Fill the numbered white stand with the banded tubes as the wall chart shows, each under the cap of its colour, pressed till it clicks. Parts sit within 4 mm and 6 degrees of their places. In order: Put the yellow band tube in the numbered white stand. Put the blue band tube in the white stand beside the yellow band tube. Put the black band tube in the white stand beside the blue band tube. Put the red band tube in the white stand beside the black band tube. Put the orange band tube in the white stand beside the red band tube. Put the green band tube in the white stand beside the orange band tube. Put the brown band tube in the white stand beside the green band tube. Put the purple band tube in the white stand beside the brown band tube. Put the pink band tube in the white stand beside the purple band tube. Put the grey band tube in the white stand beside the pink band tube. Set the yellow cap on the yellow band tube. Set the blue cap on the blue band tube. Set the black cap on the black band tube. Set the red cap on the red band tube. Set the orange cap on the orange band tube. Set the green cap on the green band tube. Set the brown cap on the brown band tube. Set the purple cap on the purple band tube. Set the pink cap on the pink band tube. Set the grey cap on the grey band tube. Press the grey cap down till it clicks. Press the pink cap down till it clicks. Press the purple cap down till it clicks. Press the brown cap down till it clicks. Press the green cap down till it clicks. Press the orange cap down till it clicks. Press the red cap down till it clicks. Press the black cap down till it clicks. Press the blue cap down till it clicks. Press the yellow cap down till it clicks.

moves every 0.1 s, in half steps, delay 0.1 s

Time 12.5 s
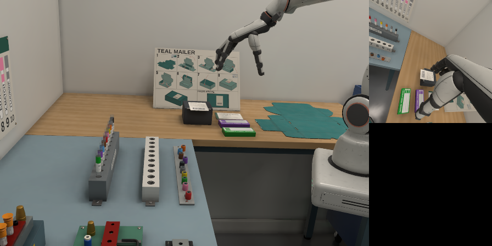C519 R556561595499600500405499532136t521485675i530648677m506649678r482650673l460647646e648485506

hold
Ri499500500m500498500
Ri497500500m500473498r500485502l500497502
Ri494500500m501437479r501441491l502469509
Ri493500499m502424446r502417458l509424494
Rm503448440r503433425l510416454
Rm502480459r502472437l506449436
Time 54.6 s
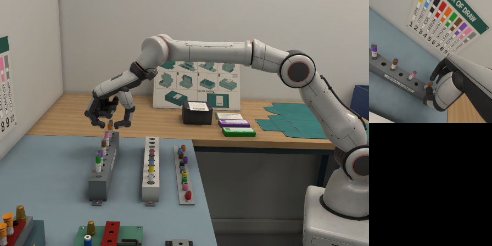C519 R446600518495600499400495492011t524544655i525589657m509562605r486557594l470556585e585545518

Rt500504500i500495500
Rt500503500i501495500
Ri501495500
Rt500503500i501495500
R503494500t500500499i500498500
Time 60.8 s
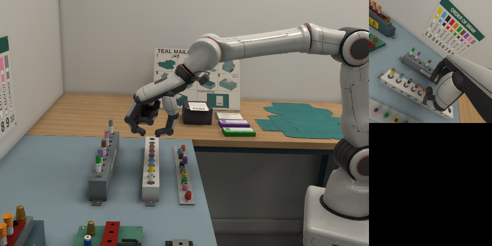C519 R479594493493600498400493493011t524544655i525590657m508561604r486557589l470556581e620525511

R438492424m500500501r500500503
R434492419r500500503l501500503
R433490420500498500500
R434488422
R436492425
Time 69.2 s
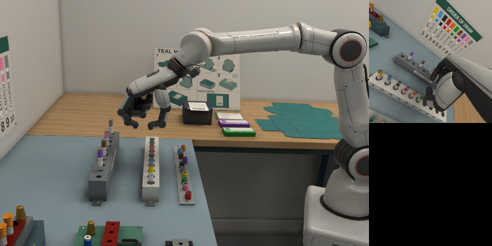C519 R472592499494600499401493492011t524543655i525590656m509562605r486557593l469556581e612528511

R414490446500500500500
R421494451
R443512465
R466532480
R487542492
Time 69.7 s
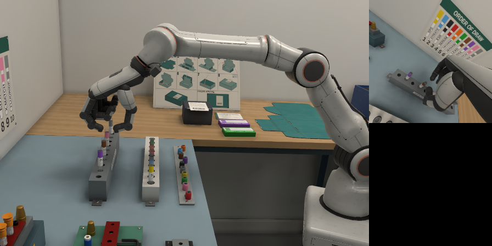C519 R451592486496600500400496492011t524543655i525590656m509562605r486557594l470556584e588542506

R499540498498502501500
R502524503
hold
R504498502
hold
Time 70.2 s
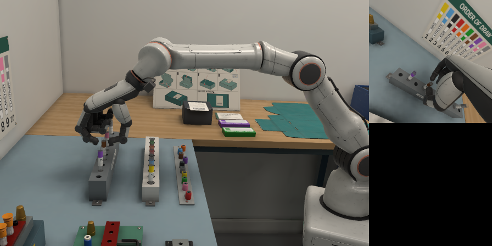C519 R448600485496600500400496493011t524543655i525590656m509562605r486557594l470556584e587543506

hold
hold
Rt500505500i500495500
R504500502
Rt500504500i501495500
Rt500503500i501495500
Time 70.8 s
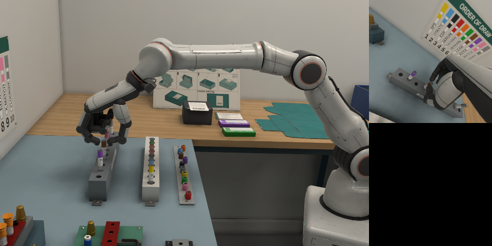C519 R449600485495600500400495493005t524548655i525586657m509562605r486557594l470556584e587543506

Ri501495500
Rt500503500i500495500
Rt500504500i500495500
R503496500t500501499i500498499r500500499
R501480502t501503497i501496497m500500497r500501496l500500498
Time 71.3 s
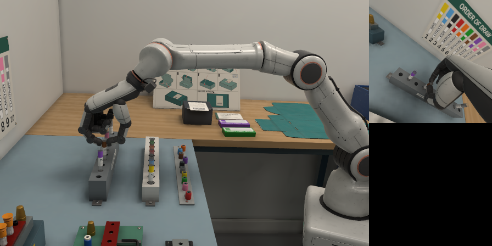C519 R449600485495600500400495493000t524550655i526581658m509562605r486557594l470556584e587543506

R501462502t501506496i501493495m500499495r500500496l501500496
R505442504r500500496
R510438507t500507497i501493497m500500495r500500496l501501496
R525454521500500497500m500500495r500500496l501501496
R542480538500500493500t501507498m500500496r500501496
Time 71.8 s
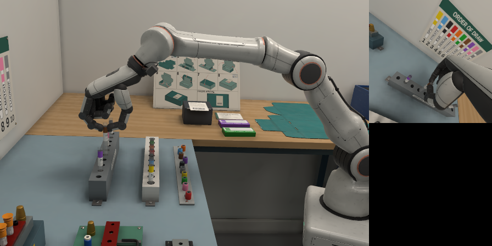C519 R450589486495600500400495493000t524551654i526579656m509561598r486557588l470556579e587543506

R558498557501498487500m500500496r499501496l500501497
R565508566501498484500m500500496r499501496l500500497
R563514570502500482500m500500496r499501496l500501497
R560520566502500482500m500501497l500501497
R554522557502500486500
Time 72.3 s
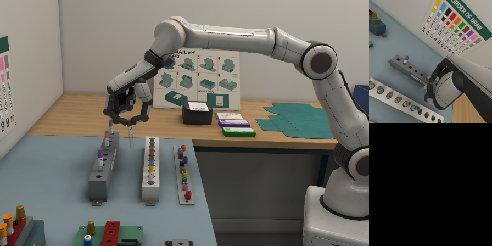C519 R466590502507600500401507492000t524551654i526580656m509561592r486558582l470558574e596536511

R548522547501500492500m500502498r500502498l500501499
R541518537501500494500
R533516528501500494500
R520510518
R509502506
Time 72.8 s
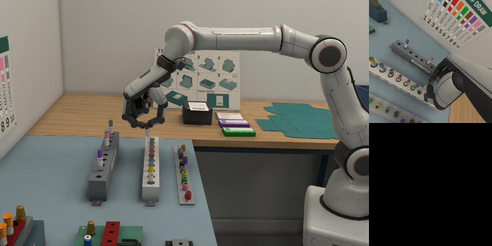C519 R476596512513599501401513493000t524551654i526580656m509564589r486560580l469559572e603532514

hold
hold
hold
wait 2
R503500500
R502504503
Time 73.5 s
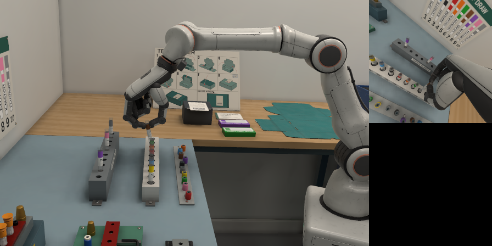C519 R477596512514599501401514493000t524551654i526580656m509564589r486560580l469559572e603532515

R502506503
R502504503
R503502500
R503502500
R500502500
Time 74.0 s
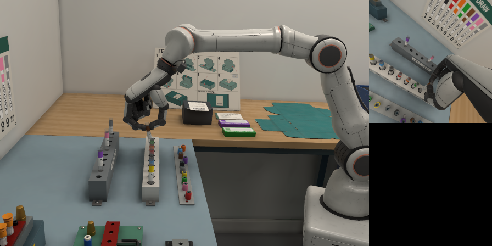C519 R477598512514599501401514493000t524551654i526580656m509564589r486560580l469559572e603532515

R500502500
R501504502
R506504501500500503500
R510502503499500508500
R516500501499500513500
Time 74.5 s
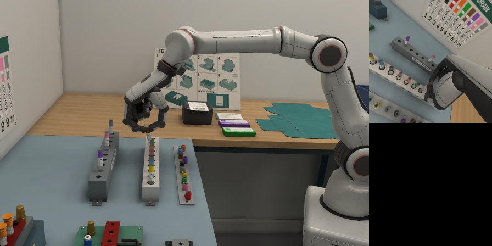C519 R477599512513599501401513493000t524551654i526580656m509564589r486560580l469559572e604532515

R517500503499500516500
R516504501499500516500
R514506502499500516500
R513506501498500514500
R511506502498500511500
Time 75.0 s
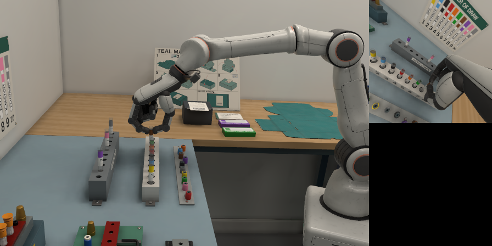C519 R479601513499600500400499493000t524551654i526580656m509564589r486560580l469559572e614527514

R510508503499500508500
R507510503
R506508501501500502500
R503510500
R503510500
